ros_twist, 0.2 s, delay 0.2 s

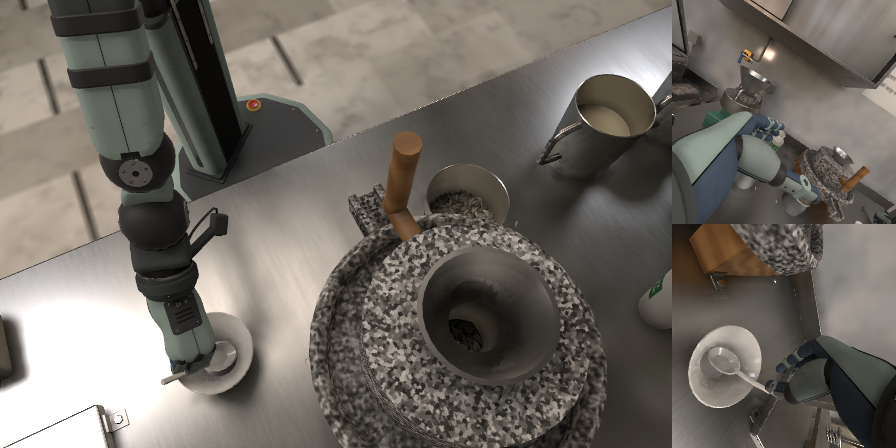R 311 -661 118, -26 -29 -92, 78 -62 -3, 7, tips 13 26 104, 13 54 105, 6 36 62, -8 33 55. L 556 72 417, -16 -98 -12, -99 16 0, 81, tips 13 10 103, 18 -89 104, 3 -89 105, -11 -90 102. Camera 535 -717 768, -15 40 -91, 94 33 -1

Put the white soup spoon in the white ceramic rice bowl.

right_twist: {linear: {x: -0.029, y: 0.058, z: 0.098}, angular: {x: -0.17, y: -0.42, z: -0.12}}
right_gripper: {position: 0.023}
right_thumb: {thumb_x: 0.000, thumb_y: -0.033, thumb_z: 0.000}
right_index: {index_x: 0.000, index_y: 0.033, index_z: 0.000}
right_middle: {middle_x: 0.000, middle_y: 0.000, middle_z: 0.000}
right_ring: {ring_x: 0.000, ring_y: 0.000, ring_z: 0.000}
left_twist: {linear: {x: 0.001, y: -0.002, z: 0.000}, angular: {x: 0.00, y: 0.00, z: 0.00}}
left_gripper: {position: 0.081}
left_thumb: {thumb_x: 0.000, thumb_y: 0.000, thumb_z: 0.000}
left_index: {index_x: 0.000, index_y: 0.000, index_z: 0.000}
left_middle: {middle_x: 0.000, middle_y: 0.000, middle_z: 0.000}
left_ring: {ring_x: 0.000, ring_y: 0.000, ring_z: 0.000}
